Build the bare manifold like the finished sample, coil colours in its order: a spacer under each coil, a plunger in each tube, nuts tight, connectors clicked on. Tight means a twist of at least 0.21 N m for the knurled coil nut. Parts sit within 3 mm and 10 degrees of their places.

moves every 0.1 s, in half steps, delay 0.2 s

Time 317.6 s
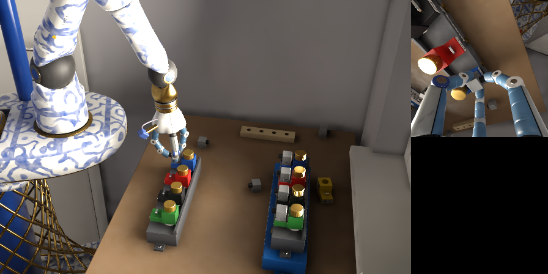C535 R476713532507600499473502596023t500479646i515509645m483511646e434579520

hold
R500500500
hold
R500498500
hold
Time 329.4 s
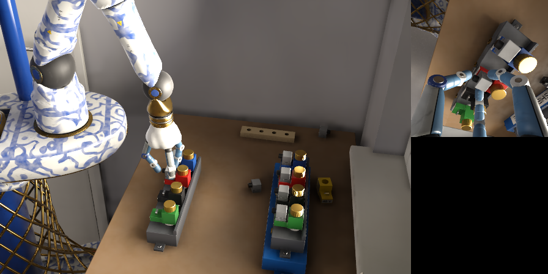C535 R473712514504600499598496481038t500474646i523514647m476514646e433577523

R504462501500498500500
R523462502500494500500
R550470504500488502500
R586482505501482504500
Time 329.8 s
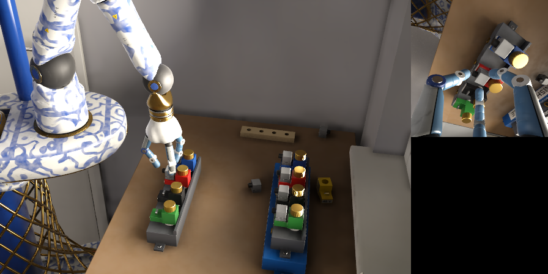C535 R474707514505600499598495482041t500472647i525514647m475514647e430575524

R609494507501480504500
R619504506500480502500
R622512508498480500500
R622522508498480500500
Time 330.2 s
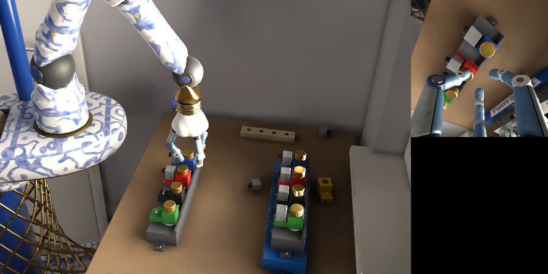C535 R493704515502600500600498495041t500472647i525514647m475514647e436578522

R617530507500482500500
R611542506500486500500
R599550506500488498500e572580490
R573546504500492498500e554566492
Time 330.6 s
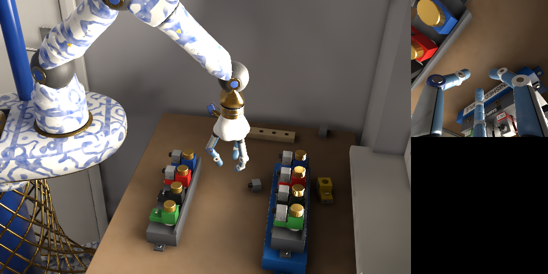C535 R518709517500600500600500509041t500472647i525514647m475514647e454591519

R546536503500496498500e534546497
R521520501
hold
hold
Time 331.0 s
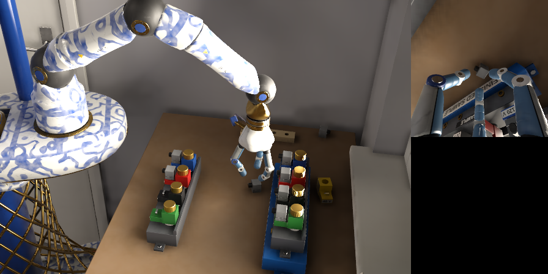C535 R532718518499600500599501514041t500472647i525514647m475514647e466606518

hold
hold
R500522500500498500500
R498544500
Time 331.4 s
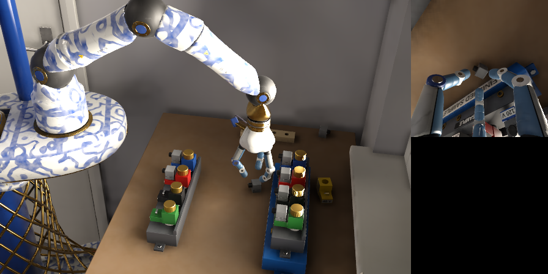C535 R532718518500600500599500514041t500472647i525514647m475514647e467607518

R500550500
R500538500
R500522500
hold
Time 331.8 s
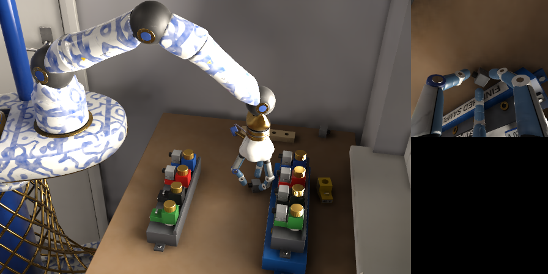C535 R532726518500600500599500515041t500472647i525514647m475514647e469611517

hold
hold
Rt500506500i496497500m505497500
hold
Rt500506500i496497500m505497500
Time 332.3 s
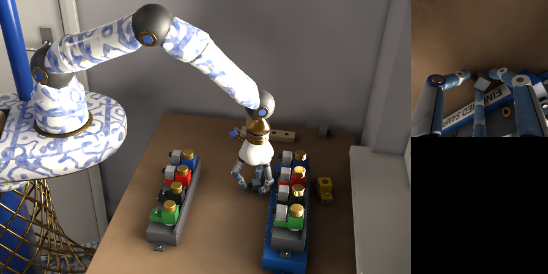C535 R532728518500600500599500515041t500472647i525514647m475514647e470612517

Rt500506500i495498500m505497500
Rt500506500i495498500m505497500
Rt500501500i498499500m503499500
Rt500506497i492495496m509495495
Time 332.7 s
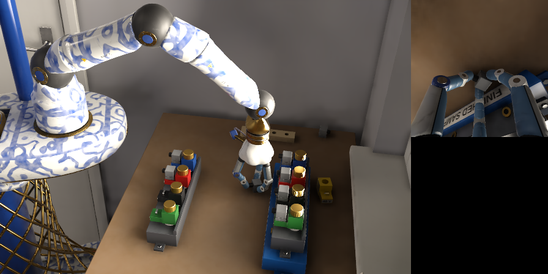C535 R532728518500600500599500515029t500479647i520512647m480511647e470612517

Rt500512494i485491492m516491491
Rt500517492i479488488m522488487
Rm520489488
R496490499t500515493
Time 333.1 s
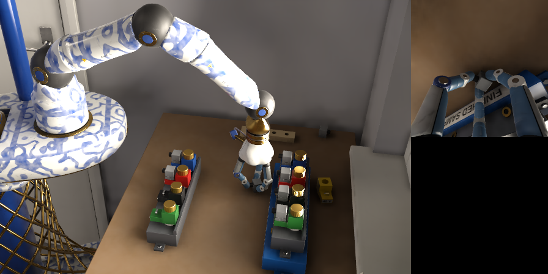C535 R532728518500600500599500515025t500481646i519510646m482510646e470612517

R491474496500504500500
R470458489500508498500
R439450481500512500500
R414446471500514500500
R398444464500516502500
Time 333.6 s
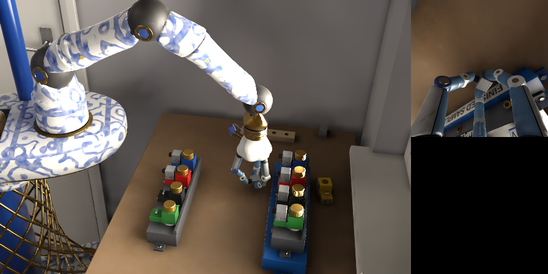C535 R529723517501600500599499512024t500482646i519510646m483510646e467607517

R393446463500516502500
R392450464500516502500
R389454462500516502500
R387456461500516502500
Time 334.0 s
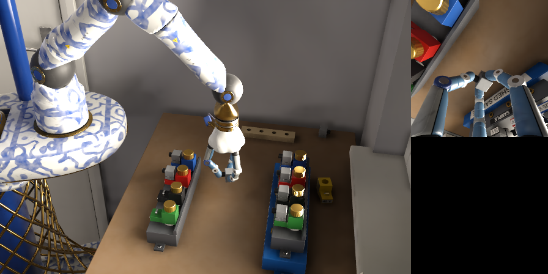C535 R507710509502600499600498499024t500482646i519510646m483510646e447587516

R387462461501518504500
R389470462501518504500
R405486469500516502500i479490488m520490489
R432508476500514502500e466490496
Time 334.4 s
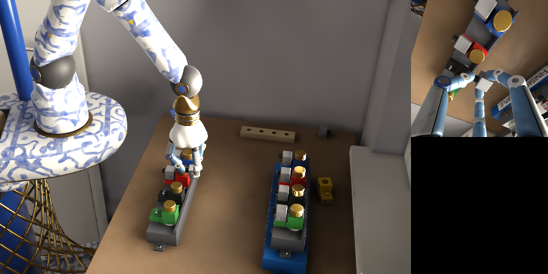C535 R486702502502600499599498488024t500482646i519510646m483510646e433578518

R461528485500510502500
R484540494
R498536500
R500518500
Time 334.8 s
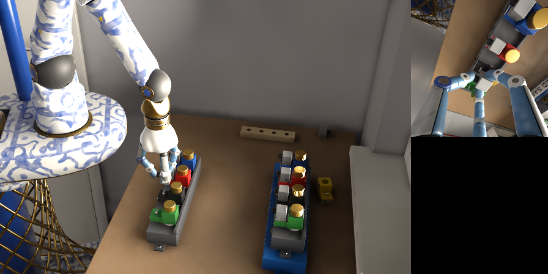C535 R471703497501600500598499478024t500482646i519510646m483510646e425576518

hold
hold
hold
R496504501501498498500
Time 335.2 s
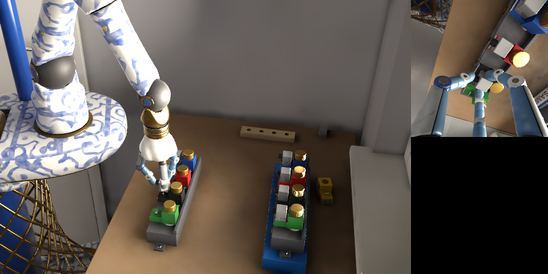C535 R470708497501600500598499478024t500482646i519510646m483510646e428578516

R494508500503498495500
R496512499
R500514500501500498500
R500514500
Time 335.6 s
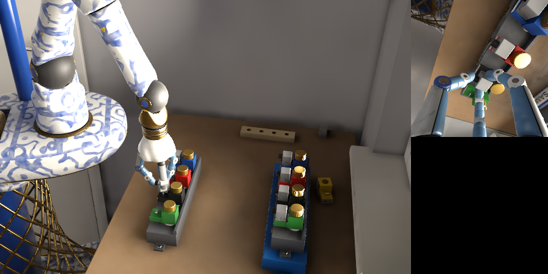C535 R470709497502600501598498479024t500482646i519510646m483510646e427578515

R500514500
R500516500
R500518500i480491490m520491490
R500516500
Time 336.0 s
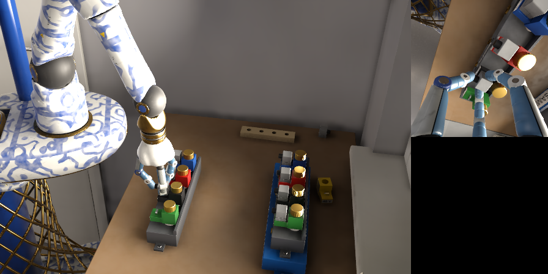C535 R470711497503600501598497479024t500482646i518510645m482510646e429579513

hold
R502504500
R502498500
R502496500t500514493i479493490m520492490
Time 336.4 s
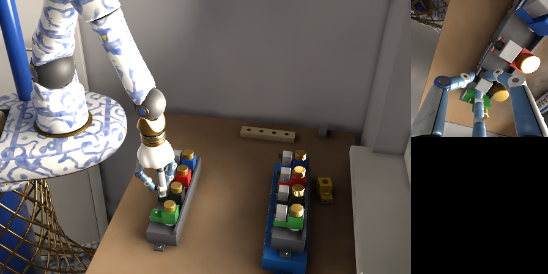C535 R469713497504600501598497479023t500482646i518509645m482509646e430580512

R502494500
hold
hold
R500500500i479491489m521492489
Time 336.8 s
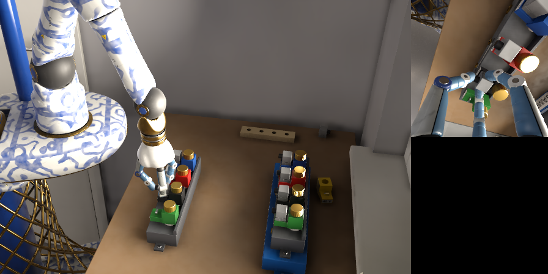C535 R469713497503600501598497479023t500483646i518510646m482510646e429579513

hold
hold
hold
hold
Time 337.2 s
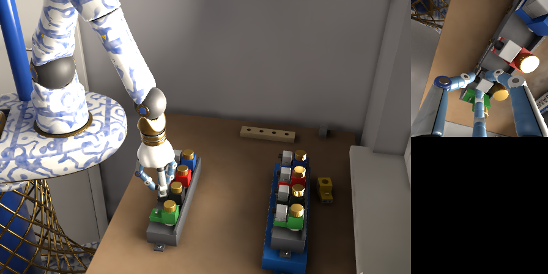C535 R469713497503600501598497479023t500483645i518510646m482510646e430579513

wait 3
Rt500512494i480492489
R500498500t500506498i490496496m510496496
R502496500t500499500i500500501m500500501
Ri501500500m499500500
Rt500499500i501501500m499501500
Rt500499499i501501499m499501499
Rt500497499i502502499m498502499
Rt500491500i506504499m495504499
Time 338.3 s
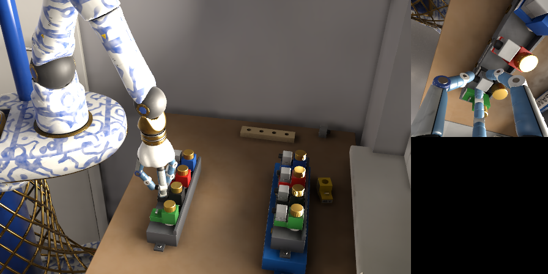C535 R470712497503600501598497479027t500481646i521511647m480510647e429579513

Rt500492501i505504500
Rt500496501i501501501m498501500
R498486500m500500501
R498466500
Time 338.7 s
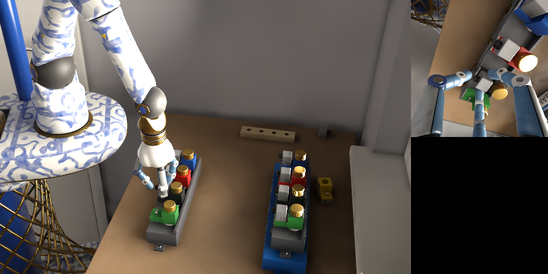C535 R470712497503600501598497479039t500474646i525514646m477513646e429579513

R512458513500494498500
R529464532501484498500
R551476555503476495500
R568486573503474495500
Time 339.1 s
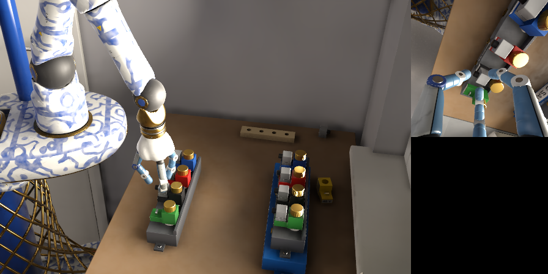C535 R470706498504600501598496480038t500473646i524513647m476513647e426576516

R580492585502472493500
R583498588502472493500
R583502588502472493500
R583504588502474493500
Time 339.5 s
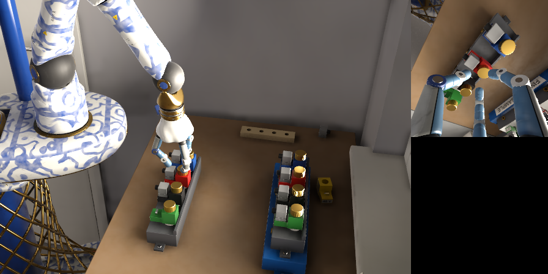C535 R484703512507600503600493499038t500473646i523513647m476513647e429576520

R585506590500474492500
R583508590500474492500
R583508590502474491500
R581510589502476493500
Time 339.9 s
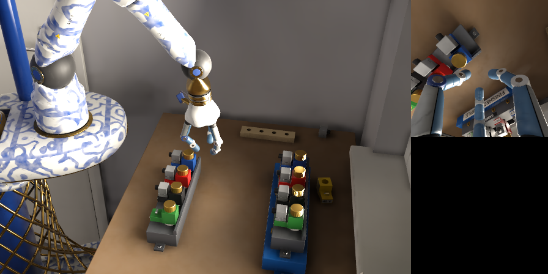C535 R504704533511599505597488521038t500473646i523513647m476513647e444582525

R583510588500476492500
R583512590500474492500
R580514587500474492500
R582516586499476490500e558554526
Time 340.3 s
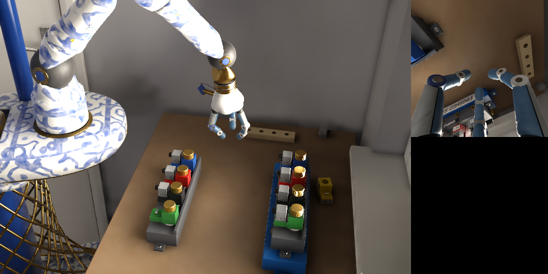C535 R522706553514599508591484539038t500473646i523513647m476513647e457590531

R585518588499476490500e557558531
R582520586499474490500e553562538
R580524585499472490500
R576528579499474490500
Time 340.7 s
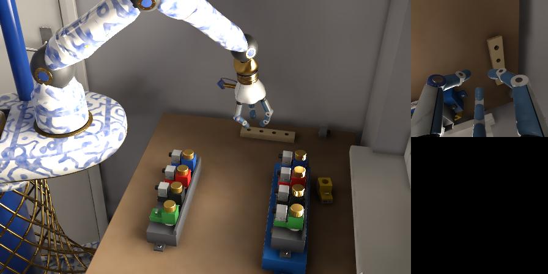C535 R537709569517598510583481553038t500473646i523513647m476513647e466599536

R562530565499476490500
R542530543499480490500
R522520521500488492500
R510508506
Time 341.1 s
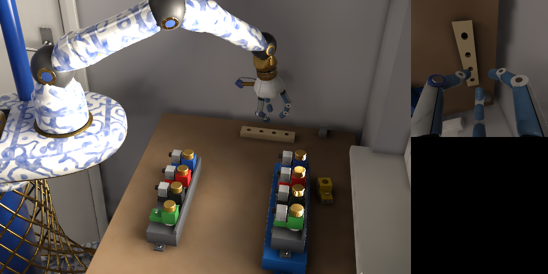C535 R553715586519597513570477568038t500473646i523513647m476513647e476615545

hold
hold
R500500498
hold
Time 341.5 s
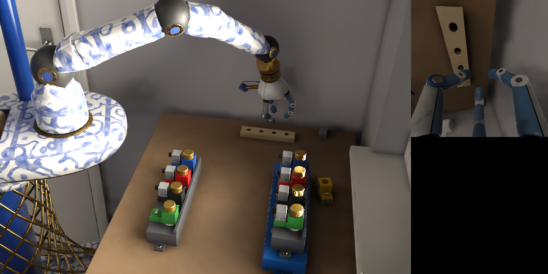C535 R556718589522597514565475571038t500473646i523513647m476513647e478618547

B501500500
B506497500
B514492500
B522488500
B529485500
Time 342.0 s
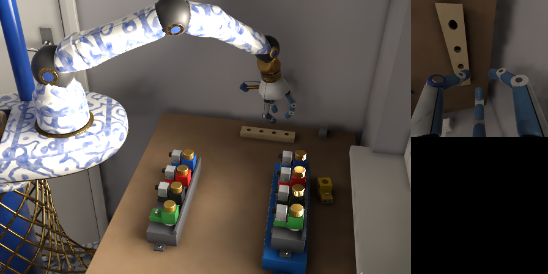C535 R557718588523596514565475571038t500473646i523513647m476513647e479618546

B534482500
B535481500
B532483500
B528485500
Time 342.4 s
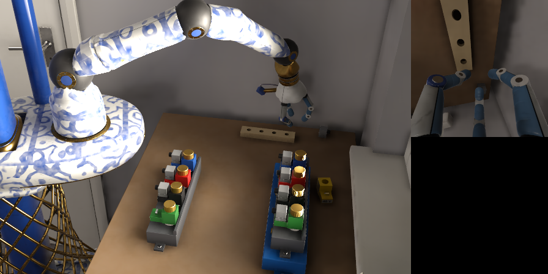C535 R571718583522597514565475571038t500473646i523513647m476513647e491618542

B522489500
B513494500
hold
hold
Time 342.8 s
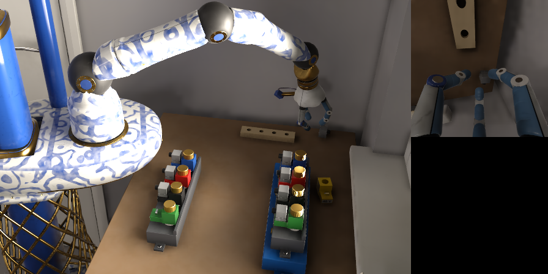C535 R582718579522597514565475571038t500473646i523513647m476513647e504618537

hold
hold
hold
hold
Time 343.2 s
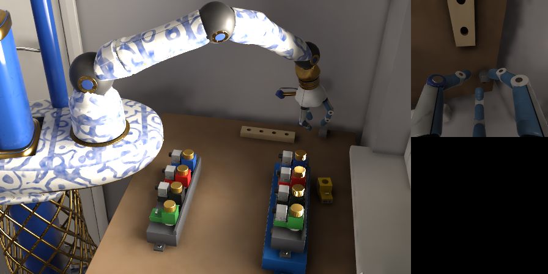C535 R583718579522597514565475571038t500473646i523513647m476513647e505618537

R526492506
R555486513
R562498515
R552510511500500500500
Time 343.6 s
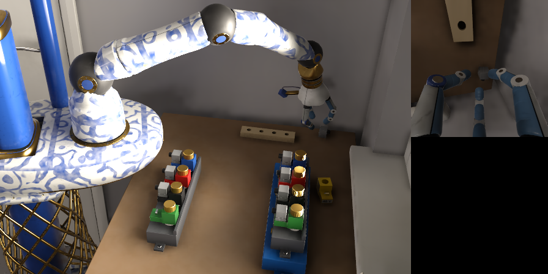C535 R586717580522597514565475571038t500473646i523513647m476513647e506620538

R531510507
hold
hold
hold
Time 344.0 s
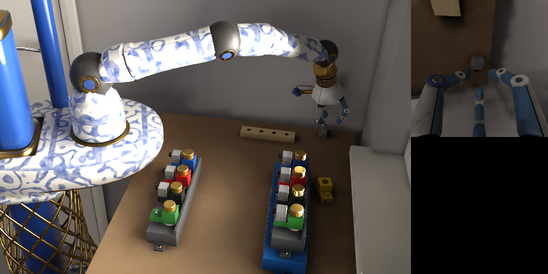C535 R595718582521597514565475572038t500473646i523513647m476513647e509633543

R500500500
hold
R497506503500506500500
R491516504500514500500
R489528507500516500500
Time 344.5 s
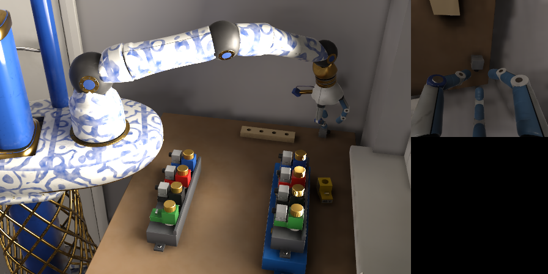C535 R595718582522597514565475571038t500473646i523513647m476513647e509633543

R493536504500512500500
R497538503500506500500
R498532500
R500518500500502500500
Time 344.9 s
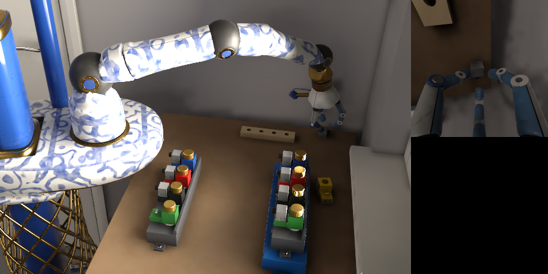C535 R593723583523597512572475565038t500473646i523513647m476513647e509633545

R500508500
hold
hold
hold
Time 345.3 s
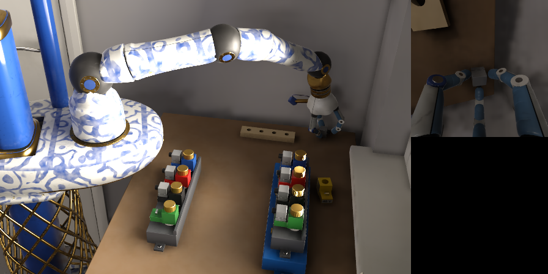C535 R593728583523597511573475564038t500473646i523513647m476513647e510636546

hold
Rt500502501i497499500m503498500
Rt500504501i495498500m505497500
Rt500505500i495497500m505497500
Rt500506500i495497500m506497500
Rt500502499i499499499m502499499
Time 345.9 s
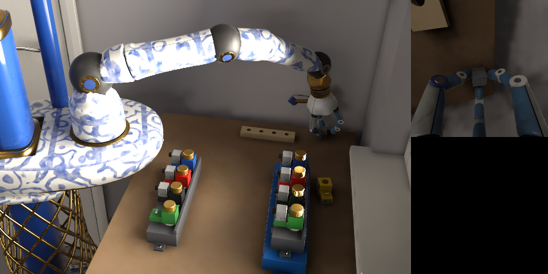C535 R593728583523597511573475564032t500476647i521512647m479512647e510636546

Rt500507497i491495496m510495495
Rt500513494i484490491m517490491
Rt500517492i479488488m521488488
R500498500m517489490
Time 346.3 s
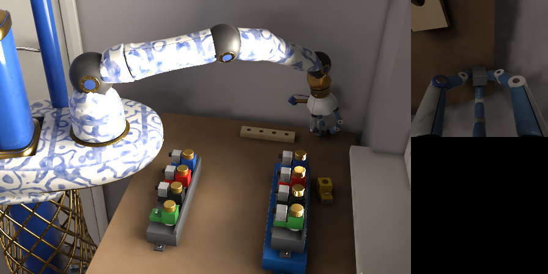C535 R593728583523597511573475564027t500478647i519512646m482510646e510636546

R500488498500506502500i482488490m516490491
R495474495503514503500
R483470482504532507500i483487490
R469470467505550513500
